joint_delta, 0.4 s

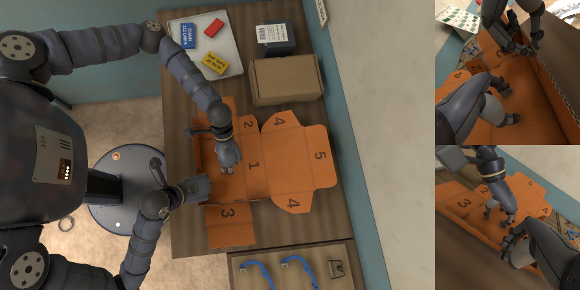R joints 18 26 -41 131 13 -88 50, 427 -63 67, 3 20 -98, 99 12 5, 0, tips 16 32 122, 22 46 122, 5 45 120, -10 40 62, -21 40 56. L joints 63 27 -80 87 82 -52 -27, 517 -3 17, 0 0 -100, -18 98 0, 44, tips 17 -11 125, 24 -72 125, 6 -70 125, -10 -41 66, -22 -39 59. Torso joints 698. Base. Camera 474 -149 902, 3 23 -97, 99 -12 0

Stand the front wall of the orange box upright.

R504498502492505502498500t502523492i497488496m499490498r500500496l500500497 L481499496481506514472477t498478497i499505500m500500500r500500500l500500500 T499 B500500500
